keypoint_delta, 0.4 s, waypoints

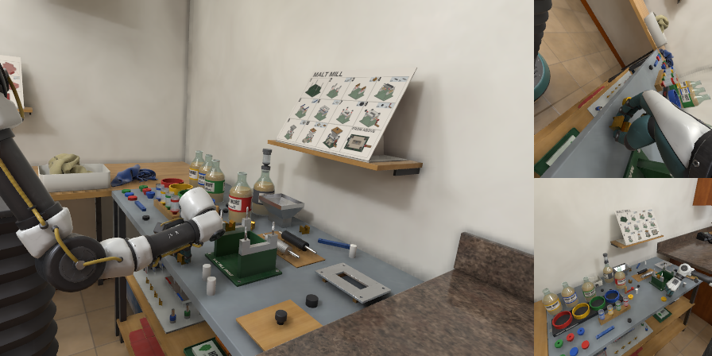R -206 452 896, 18 97 19, -73 0 68, 18, tips 15 30 124, 24 63 126, 7 63 125, -10 40 63, -21 40 56. Base. Camera 471, 2 22 98, 100 -8 0

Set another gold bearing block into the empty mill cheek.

R505429507490499510511499490t501514496i498493498m499491496r500500496l500501498 B500501500
